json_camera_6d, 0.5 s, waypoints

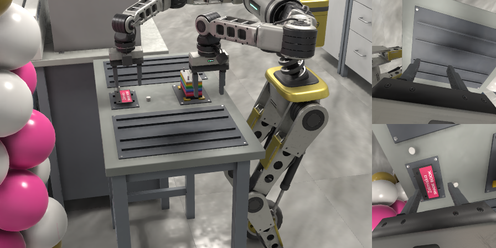R -199 -142 1825, 2 89 45, 98 -11 16, 67. L 68 -98 1596, 2 89 46, -98 10 -16, 67. Base. Camera 765, -1 -89 -46
{"right": {"position": [-0.199, -0.142, 1.825], "rotation": [-0.188, -0.441, 0.878, 0.982, -0.106, 0.157], "gripper": 0.067}, "left": {"position": [0.068, -0.098, 1.596], "rotation": [0.190, 0.446, -0.874, -0.982, 0.103, -0.161], "gripper": 0.067}, "base": [0.000, 0.000, 0.000]}

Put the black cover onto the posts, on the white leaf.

{"right": {"position": [-0.218, -0.134, 1.825], "rotation": [-0.190, -0.440, 0.878, 0.982, -0.098, 0.163], "gripper": 0.067}, "left": {"position": [0.068, -0.098, 1.596], "rotation": [0.190, 0.447, -0.874, -0.982, 0.103, -0.161], "gripper": 0.067}, "base": [0.000, 0.000, 0.000]}
